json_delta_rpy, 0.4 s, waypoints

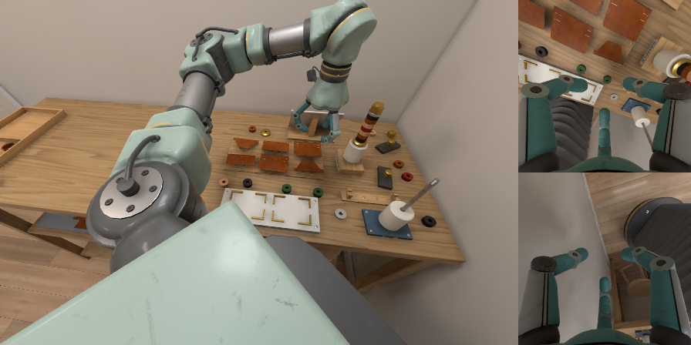R 124 -490 115, 0 0 -100, 0 100 0, 56, tips 0 -36 147, 31 18 147, -31 18 147. L 457 296 201, 1 -1 -100, 99 14 1, 55, tips 0 37 139, 30 -17 136, -30 -17 136. Base. Head 52 51. Camera 70 60 545, 39 50 -77, 79 -61 0

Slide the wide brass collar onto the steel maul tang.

{"right": {"position": {"x": 0.1, "y": 0.1, "z": 0.1}, "rotation": {"roll": -0.1, "pitch": 0.0, "yaw": 0.0}, "thumb": {"thumb_x": 0.0, "thumb_y": 0.4, "thumb_z": 0.1}, "index": {"index_x": 0.4, "index_y": -0.2, "index_z": 0.1}, "middle": {"middle_x": -0.4, "middle_y": -0.2, "middle_z": 0.1}}, "left": {"position": {"x": 2.3, "y": 100.9, "z": -41.7}, "rotation": {"roll": 0.2, "pitch": -0.2, "yaw": 12.4}, "grip": 0.36, "thumb": {"thumb_x": 0.0, "thumb_y": -4.2, "thumb_z": -2.8}, "index": {"index_x": -2.8, "index_y": 1.6, "index_z": -1.8}, "middle": {"middle_x": 3.0, "middle_y": 1.8, "middle_z": -1.9}}, "base": {"forward": -0.1, "left": 0.1, "turn_left": 0.0}}
